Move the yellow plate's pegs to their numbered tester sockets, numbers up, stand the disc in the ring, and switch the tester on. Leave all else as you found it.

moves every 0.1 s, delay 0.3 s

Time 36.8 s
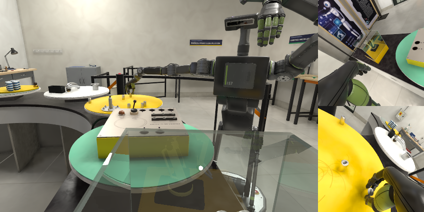C515 R433584659500600500402500520015t515531624i524560625m506561624r490540563l479539557e526532624 L591490428500600500547500588096t515512623i521394624m504394625r487393622l472396602e673475446

R494470464500494500500t501511497i499494498r500501497l500500498
R493480452500492500500t501512497i499493498m500494498l500500498
R492487445500490500500t501513497r500501498l500501498
R493491444500489500500
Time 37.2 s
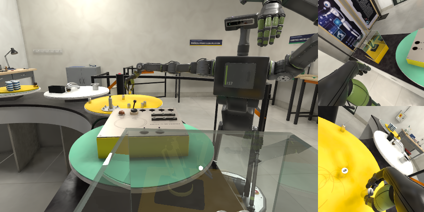C515 R432574655500600500402500518015t515531624i524560626m506562625r490540560l479540554e528526626 L591490428500600500547500588096t515512623i521394624m504394625r487393622l472396602e673475446

R495493444499488500500r500501499
R498494444499488500500t501512496l500501499
R500494443499487500500
R502494443500486499500t501511497r499501499
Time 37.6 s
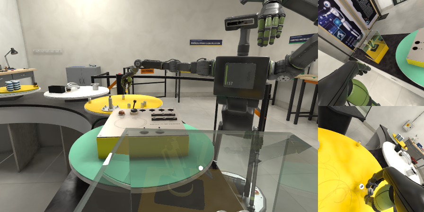C515 R429568633500600501400500504014t515531624i524560626m506561625r490541557l479541552e529524627 L591490428500600500547500588096t515512623i521394624m504394625r487393622l472396602e673475446

R505494444500486499500
R507494444499486500500t501512497r499501499
R508494445499486500500t501512496
R510494446500485500500
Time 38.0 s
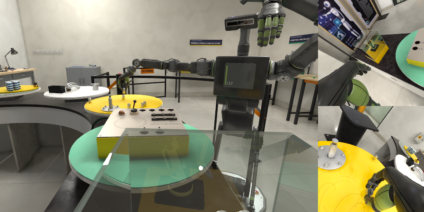C515 R428566609500600500401500485014t515531624i524560626m506561625r490542557l478542551e527523626 L591490428500600500547500588096t515512623i521394624m504394625r487393622l472396602e673475446

R512494445500484500500
R514494446499484500500
R518493447499484500500
R521493448500485500500
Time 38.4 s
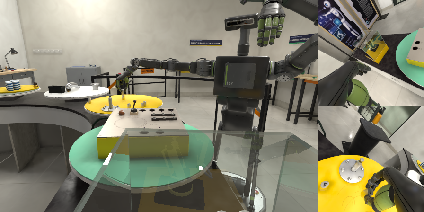C515 R431564585500600500407500464014t515531624i524560626m506561625r489543556l478542551e524522623 L591490428500600500547500588096t515512623i521394624m504394625r487393622l472396602e673475446

R523494449500484500500e489502492
R525494451500484499500e489504490
R528494452499484499500
R531493453499484500500
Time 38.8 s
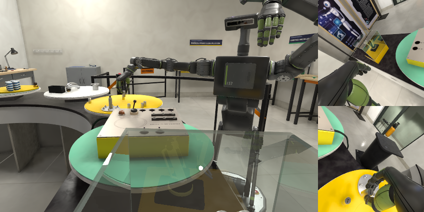C515 R438561562500600500418500443014t515531624i524560626m506561625r489543556l478542551e520522620 L591491428500600500547500588096t515512623i521394624m504394625r487393622l472396602e673475446

R534494456500485500500
R537494458500485500500
R538494459499485500500
R539493460499485499500
